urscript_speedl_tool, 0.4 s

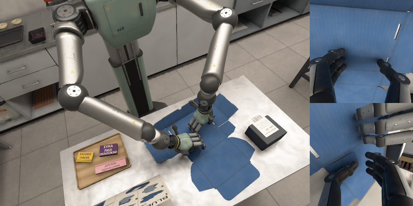R 108 828 354, 69 71 17, 66 -71 27, 18, tips 0 -18 144, 23 18 147, 0 18 147, -23 18 147. L 149 846 464, 1 100 -4, 85 2 52, 79, tips 0 49 145, 23 -47 147, 0 -48 147, -23 -45 147. Base. Camera 867, -9 80 60, 99 11 0

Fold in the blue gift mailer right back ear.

speedl(in_tool([-0.062, 0.016, -0.069, -0.03, 0.07, -0.27]), a=5) # right
rq_move(210) # right
set_thumb([0.000, 0.000, 0.000]) # right
set_index([0.000, 0.000, 0.000]) # right
set_middle([0.000, 0.000, 0.000]) # right
set_ring([0.000, 0.000, 0.000]) # right
speedl(in_tool([0.002, 0.000, -0.006, 0.08, -0.26, 0.00]), a=5) # left
rq_move(100) # left
set_thumb([0.000, 0.000, 0.000]) # left
set_index([0.000, -0.002, -0.001]) # left
set_middle([0.000, 0.000, 0.000]) # left
set_ring([0.000, -0.006, 0.000]) # left
set_base([0.000, 0.000, 0.000])
